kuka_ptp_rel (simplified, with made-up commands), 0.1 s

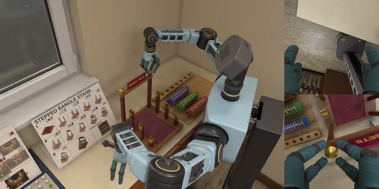R joints 106 53 -95 91 -80 97 164, 509 -273 330, 0 0 -100, 59 81 0, 15, tips 18 -16 131, 19 15 131, -19 15 131, -19 -16 131. L joints -16 120 11 129 -71 66 -48, 368 300 256, 0 0 -100, 0 -100 0, 112, tips 19 66 131, 19 -66 131, -19 -66 131, -19 66 131. Torso joints 812. Base. Camera 50 791 1174, 32 -67 -66, -90 -43 0

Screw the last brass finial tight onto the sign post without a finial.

R: PTP_REL {A1 -0.39, A2 -0.04, A3 0.62, A4 -0.21, A5 -0.21, A6 0.36, A7 -10.08}
L: PTP_REL {A1 -0.05, A2 0.03, A3 0.05, A4 -0.02, A5 0.02, A6 -0.01, A7 0.00}
